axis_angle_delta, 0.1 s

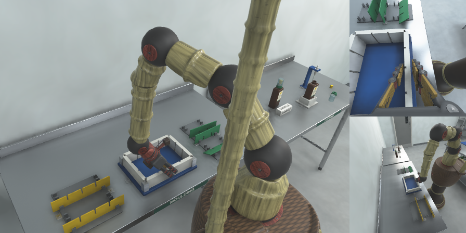R 450 81 59, 10 -56 -82, -98 -18 0, 27. Base. Camera -391 543 1052, 70 -39 -59, -44 -89 6

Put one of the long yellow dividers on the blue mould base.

position: 0.0 0.0 0.4; rotation: 0.77 0.55 -0.32 0.1
base: 0.0 0.0 0.0
